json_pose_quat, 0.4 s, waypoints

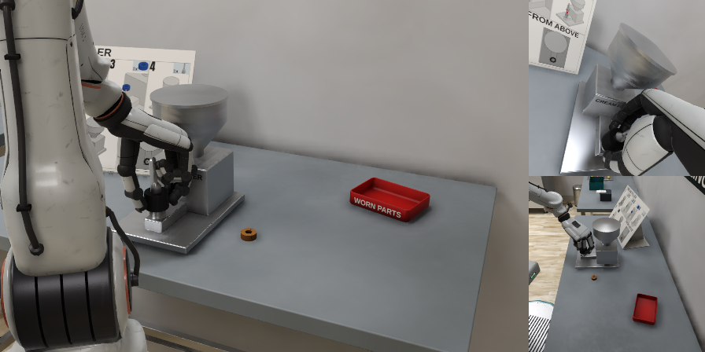R 423 289 83, -1 -1 -100, 98 -18 -1, 39, tips 22 35 177, 34 95 178, 9 95 178, -14 58 94, -30 56 85. Base. Camera -225 -498 566, 71 58 -40, 64 -77 1
{"arm": {"position": [0.423, 0.289, 0.083], "rotation": [0.000, 0.767, 0.641, -0.004], "gripper": 0.039, "thumb": [0.022, 0.035, 0.177], "index": [0.034, 0.095, 0.178], "middle": [0.009, 0.095, 0.178], "ring": [-0.014, 0.058, 0.094], "little": [-0.030, 0.056, 0.085]}, "base": [0.000, 0.000, 0.000]}

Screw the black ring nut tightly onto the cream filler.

{"arm": {"position": [0.424, 0.290, 0.084], "rotation": [0.001, 0.947, 0.323, 0.000], "gripper": 0.021, "thumb": [0.022, 0.050, 0.174], "index": [0.032, 0.090, 0.177], "middle": [0.009, 0.089, 0.175], "ring": [-0.014, 0.058, 0.088], "little": [-0.029, 0.057, 0.079]}}
